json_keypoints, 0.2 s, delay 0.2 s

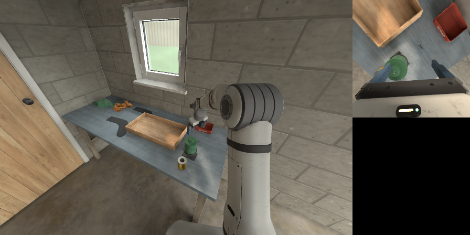R 624 113 205, 21 5 -98, 61 -79 9, 110. Base. Camera 10 162 727, 81 11 -58, 14 -99 0
{"arm": {"points": [599.1, 107.7, 321.9, 585.1, 164.5, 198.6, 663.8, 61.7, 210.8]}, "base": [0.0, 0.0, 0.000]}

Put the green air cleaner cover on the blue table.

{"arm": {"points": [530.8, 127.0, 268.2, 544.0, 198.5, 152.7, 585.3, 75.2, 154.3]}, "base": [0.1, 0.0, 0.000]}
